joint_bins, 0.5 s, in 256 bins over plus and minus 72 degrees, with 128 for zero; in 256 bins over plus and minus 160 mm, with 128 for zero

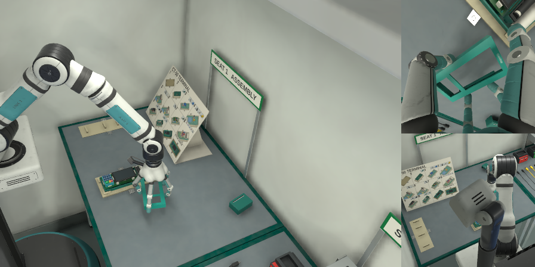R joints 25 36 105 0 39 -11, 535 -227 82, 0 -1 -100, 97 -25 0, 88, tips 0 -53 147, 101 -33 138, 31 42 147, -30 42 146, -102 -33 138. Torso joints 697. Base. Camera 182 -1125 1182, 40 66 -64, 88 -46 7

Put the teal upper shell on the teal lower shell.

117 113 153 128 118 204 118 128 128 128 128 128 128 128 128 128 128 128 128 128 128 128 128 128 128 128
